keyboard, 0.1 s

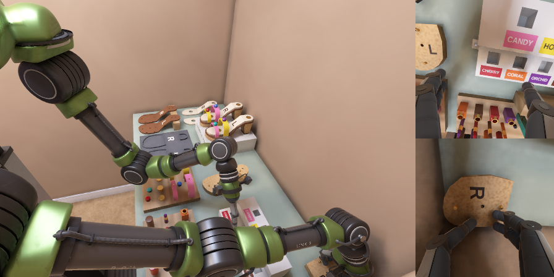R 440 695 213, 14 97 17, -52 -8 85, 26, tips 0 -22 145, 12 21 146, -12 21 146. L 96 636 379, 0 100 0, 36 0 -93, 126, tips 0 75 145, 12 -74 147, -12 -74 147. Base. Camera 1539, 3 64 77, 100 -5 0

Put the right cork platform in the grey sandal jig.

-
